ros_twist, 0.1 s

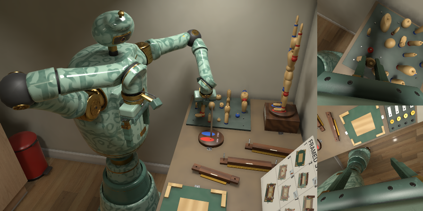R 299 -287 407, 0 0 -100, 0 -100 0, 110. L 341 371 105, -20 41 -89, 91 42 -1, 24. Base. Camera 665 -896 953, -36 76 -54, 92 38 -7

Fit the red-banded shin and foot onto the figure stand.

right_twist: {linear: {x: 0.000, y: 0.000, z: 0.000}, angular: {x: 0.00, y: 0.00, z: 0.00}}
right_gripper: {position: 0.110}
left_twist: {linear: {x: -0.006, y: -0.123, z: 0.175}, angular: {x: 0.00, y: 0.00, z: 0.00}}
left_gripper: {position: 0.000}
cmd_vel: {linear: {x: 0.000, y: 0.000}, angular: {z: 0.00}}
